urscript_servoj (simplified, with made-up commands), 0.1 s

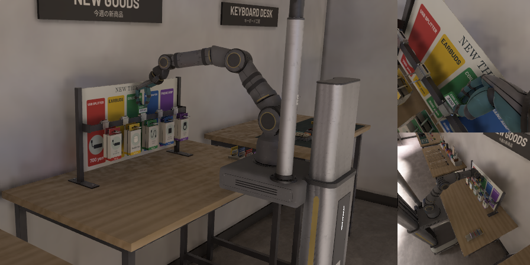R joints 6 35 15 67 -8 41 -2, 655 59 284, 4 -1 -100, 98 17 4, 14, tips 13 26 105, 18 53 105, 4 52 105. Torso joints 574. Base. Camera -687 1516 622, 57 -79 -22, -81 -59 3
servoj([0.1071, 0.6105, 0.2691, 1.1617, -0.1462, 0.7069, -0.0381])
rq_move(210)
set_thumb([0.013, 0.026, 0.105])
set_index([0.018, 0.053, 0.105])
set_middle([0.004, 0.052, 0.105])
set_torso([0.574])
set_base([0.000, 0.000, 0.0000])

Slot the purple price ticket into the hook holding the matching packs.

servoj([0.1779, 0.5184, 0.2939, 1.2184, -0.1004, 0.7489, -0.0939])
rq_move(204)
set_index([0.018, 0.054, 0.105])
set_middle([0.004, 0.053, 0.105])
